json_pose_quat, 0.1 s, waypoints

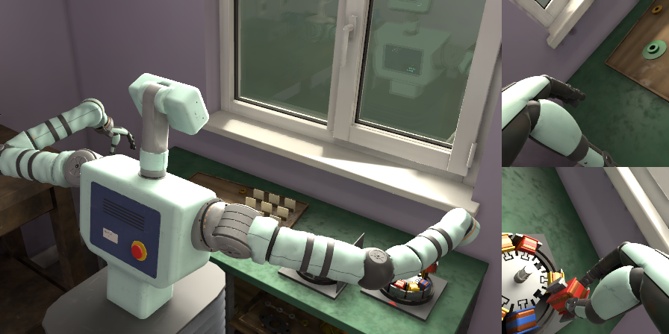R 542 -567 881, 0 1 -100, 88 48 0, 8, tips 13 25 104, 13 54 105, 6 38 53. L 357 457 970, 0 0 -100, -100 0 0, 81, tips 13 10 103, 18 -89 104, 3 -90 105. Base. Camera -662 -787 1782, 72 50 -49, 58 -82 1
{"right": {"position": [0.542, -0.567, 0.881], "rotation": [0.004, -0.509, -0.861, -0.003], "gripper": 0.008, "thumb": [0.013, 0.025, 0.104], "index": [0.013, 0.054, 0.105], "middle": [0.006, 0.038, 0.053]}, "left": {"position": [0.357, 0.457, 0.970], "rotation": [0.000, 0.707, -0.707, -0.002], "gripper": 0.081, "thumb": [0.013, 0.010, 0.103], "index": [0.018, -0.089, 0.104], "middle": [0.003, -0.090, 0.105]}, "base": [0.000, 0.000, 0.000]}

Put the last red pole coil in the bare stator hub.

{"right": {"position": [0.542, -0.567, 0.867], "rotation": [0.002, -0.509, -0.861, 0.000], "gripper": 0.000, "thumb": [0.016, 0.049, 0.094], "index": [0.017, 0.030, 0.094]}, "left": {"rotation": [0.000, 0.707, -0.707, -0.001]}}
